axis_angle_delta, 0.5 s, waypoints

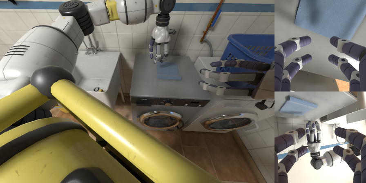R 614 -64 1104, 28 86 -42, -94 34 7, 79, tips 29 -53 235, 29 52 235, -29 52 235, -29 -52 235. L 812 291 970, 3 -1 -100, -67 -74 -1, 50, tips 29 38 234, 29 -38 235, -29 -38 235, -29 38 234. Camera 135 42 1394, 52 34 -78, 55 -84 0

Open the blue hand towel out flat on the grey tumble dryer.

right position: 0.4 -0.6 0.4; rotation: 0.65 -0.73 0.20 8.3; gripper: 7.9; thumb: 0.0 0.0 0.0; index: 0.0 0.0 0.0; middle: 0.0 0.0 0.0; ring: 0.0 0.0 0.0
left position: 13.7 -12.0 -1.5; rotation: 0.05 -0.17 -0.98 20.7; gripper: 5.0; thumb: 0.0 -0.1 0.0; index: 0.0 -0.1 0.0; middle: 0.0 -0.1 0.0; ring: 0.0 0.0 0.0
